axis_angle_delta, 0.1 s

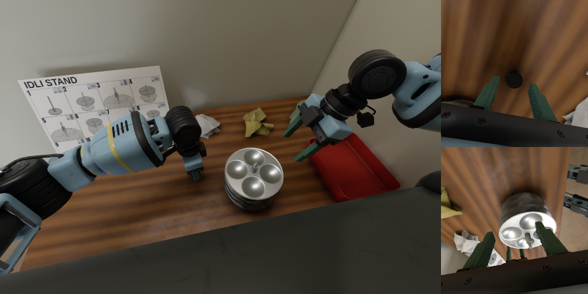R 387 -257 203, 2 38 -93, -100 5 -1, 70. L 448 16 62, 1 0 -100, 99 15 1, 50. Base. Camera 155 -14 564, 58 -12 -80, -20 -98 0

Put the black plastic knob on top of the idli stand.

left position: 0.0 0.0 -1.6; rotation: 0.00 0.00 1.00 2.0; gripper: 4.7
base: 0.0 0.0 0.0
